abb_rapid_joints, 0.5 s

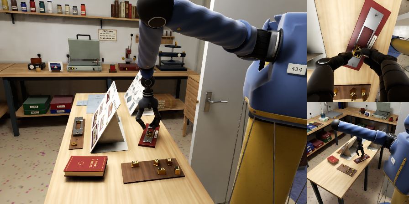R joints 106 31 113 128 57 -4 -9, 202 -697 81, -2 6 -100, -58 81 6, 26, tips 0 -26 176, 15 18 176, -15 27 178. Torso joints 819. Base. Camera 1184 -284 624, -87 -35 -35, -39 92 6
MoveAbsJ [106.5,30.6,113.1,127.9,56.6,-3.7,-9.0], vmax, fine, tool0;
g_MoveTo 25.9;
Set_thumb [0.0,-26.0,176.4];
Set_index [15.2,17.6,176.2];
Set_middle [-15.2,27.3,178.2];
Set_torso [818.8];
Set_base [0.0,0.0,0.0];

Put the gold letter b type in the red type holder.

MoveAbsJ [113.1,23.1,117.9,138.8,56.5,-23.0,20.7], vmax, fine, tool0;
g_MoveTo 31.9;
Set_thumb [0.0,-27.6,176.6];
Set_index [15.2,25.4,177.4];
Set_middle [-15.2,26.3,178.1];
Set_base [-0.1,0.0,0.0];
